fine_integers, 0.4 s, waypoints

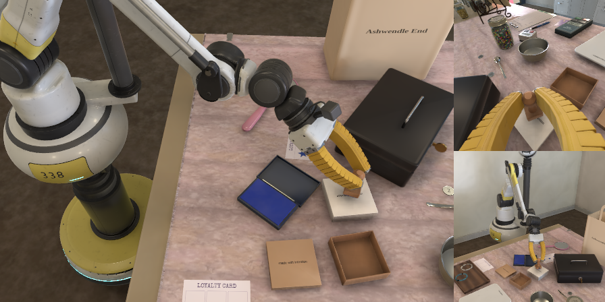R 408 677 99, 51 62 -59, 78 -63 0, 20. Camera 789 372 739, -60 7 -79, 14 99 -2
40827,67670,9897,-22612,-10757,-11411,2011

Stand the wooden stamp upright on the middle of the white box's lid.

40831,67655,8590,-22633,-10685,-11425,1659
